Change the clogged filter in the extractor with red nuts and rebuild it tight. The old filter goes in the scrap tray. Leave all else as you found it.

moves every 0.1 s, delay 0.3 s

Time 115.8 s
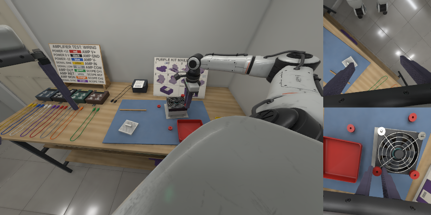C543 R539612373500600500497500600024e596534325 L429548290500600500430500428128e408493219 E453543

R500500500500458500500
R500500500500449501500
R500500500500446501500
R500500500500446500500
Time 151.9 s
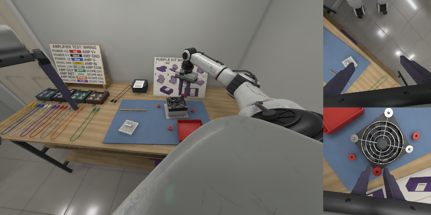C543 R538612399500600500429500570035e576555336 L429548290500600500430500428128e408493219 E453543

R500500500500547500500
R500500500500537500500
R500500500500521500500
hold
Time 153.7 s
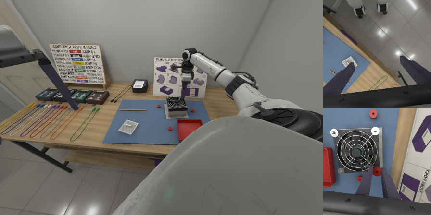C543 R538612399500600500505500600024e575556336 L429549290500600500430500428128e408493219 E453543

R500500500500445500500e502494501
R500500500500445500500
R500500500500445500500
R500500500500445500500
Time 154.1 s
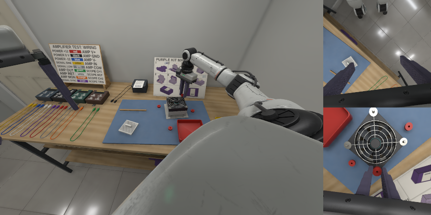C543 R538612399500600500432500573023e576555336 L429549290500600500430500428128e408493219 E453543

R500500500500445500500
R500500500500446500500
R499500500500446500500
R499500500500445500500
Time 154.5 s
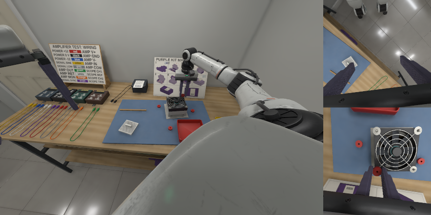C543 R538612399500600500400500498023e577553336 L429548290500600500430500428128e408493219 E453543

R499500500500445500500
R500500500500445500500
R500500500500445500500
R499500500500445500500
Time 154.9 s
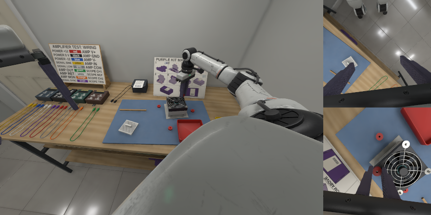C543 R538612399500600500434500425023e577553336 L429548290500600500430500428128e407493219 E453543

R499500500500445500500
R499500500500445500500
R499499500500445500500e502495500
R499499500500445500500
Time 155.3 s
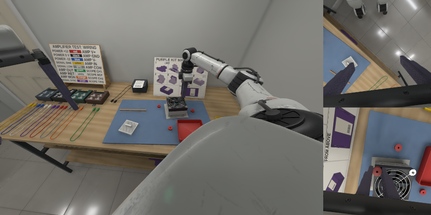C543 R538612399500600500511500401023e577552336 L429548290500600500430500428128e408493219 E453543

R499499500500445500500
R499498500500447501500
R500498500500453500500
R500498500500463500500
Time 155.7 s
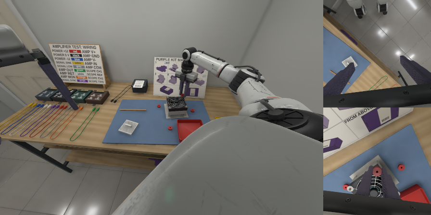C543 R538612399500600500581500442023e577550336 L429548290500600500430500428128e408493219 E453543

R500499500500479500500
R500500500
R500500500500499500500
hold
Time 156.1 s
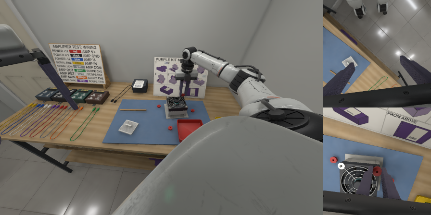C543 R538611399500600500600500508023e578550336 L429548290500600500430500428128e408493219 E453543

R500499500500504500500
R500494500500522500500
R502487500500540500500
R510481499500548500500
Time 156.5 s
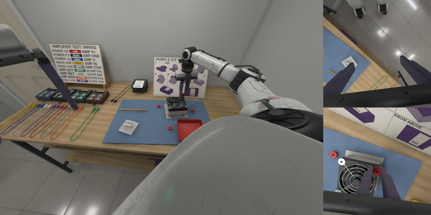C543 R538611399500600500599500513023e578550336 L429548290500600500430500428128e408493219 E453543

R521479499500550500500
R535488499499550500500
R543502499499550500500
R537520499500550500500
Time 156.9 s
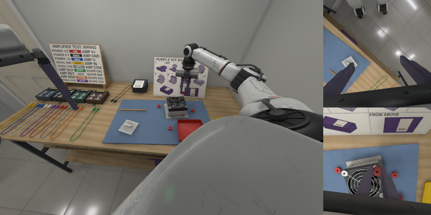C543 R539606399500600501593500464023e579549336 L429548290500600500430500428128e408493219 E453543

R525534499500550500500
R512543499500550500500
R504546500500547500500e500505499
R500541500500529500500
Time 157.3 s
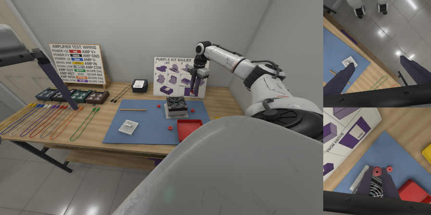C543 R555607399500600500542500409023e588544331 L429548290500600500430500428128e408493219 E453543

R499533500500510500500
R500525499
R500518500500500500515
R500509501
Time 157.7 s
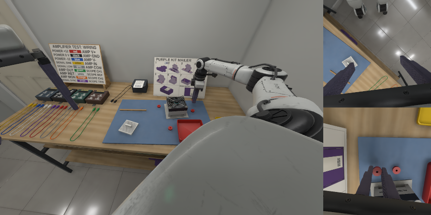C543 R558625398500600500481500402023e588547330 L429548290500600500430500428128e408493219 E453543

hold
hold
hold
hold
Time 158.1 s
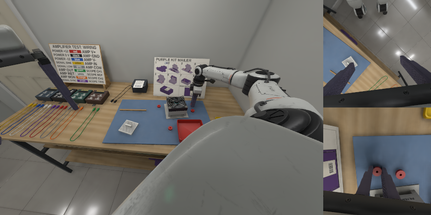C543 R558634398500600499479499402023e587550331 L429548290500600500430500428128e408493219 E453543

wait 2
R500486500
R500472500
R500459499
R499452499500500500540
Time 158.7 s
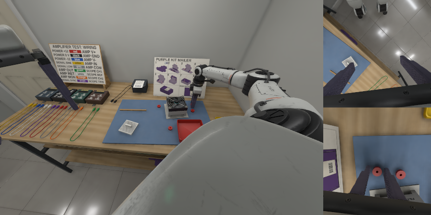C543 R558633398500600499479499402038e587549331 L429548290500600500430500428128e408493219 E453543

R492455497500497500540
R483464493500494500540
R472478488500493499540
R463491485499493500540
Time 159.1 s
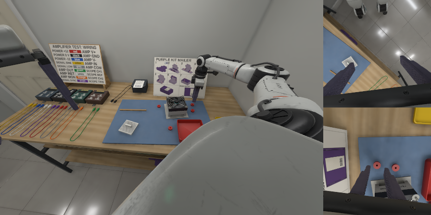C543 R558617398500600500479500402038e589544330 L429548290500600500430500428128e408493219 E453543

R460499484499492500540
R460501483500492500540
R463501484500493500540
R467502486500493500527
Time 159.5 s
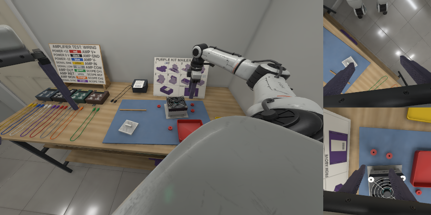C543 R546606394500600500489500401077e588544331 L429548290500600500430500428128e408493219 E453543

R475508490500493500500
R482512493499493501500
R491508496
R498503499
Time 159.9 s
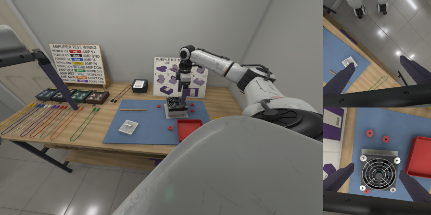C543 R530607387501600501501501400128e582549334 L429548290500600500430500428128e408493219 E453543

hold
hold
R500507501
R500514501
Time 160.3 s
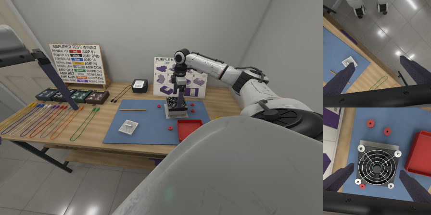C543 R525610385500600500507500400128e580551334 L429548290500600500430500428128e408493219 E453543

R500517500
R500516500
R500514500
R500510500e501498500
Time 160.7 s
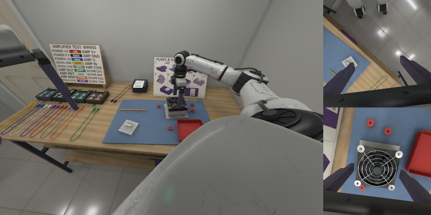C543 R525613386500600500507500400128e580552334 L429548290500600500430500428128e408493219 E453543

R500505500
hold
hold
R500500500500500500483
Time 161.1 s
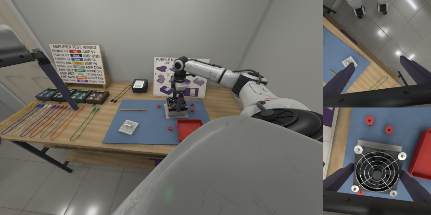C543 R525619385500600499507500400128e580552334 L429548290500600500430500428128e408493219 E453543

hold
hold
hold
hold
hold
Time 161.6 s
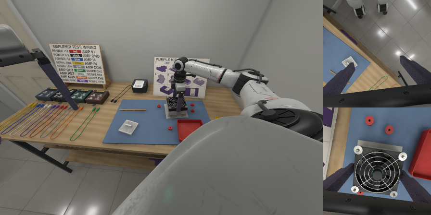C543 R525620385500600500507500400120e580552334 L429548290500600500430500428128e408493219 E453543

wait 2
R500496500
R500491500
R500485500
R500481500
R500476500
R499472499
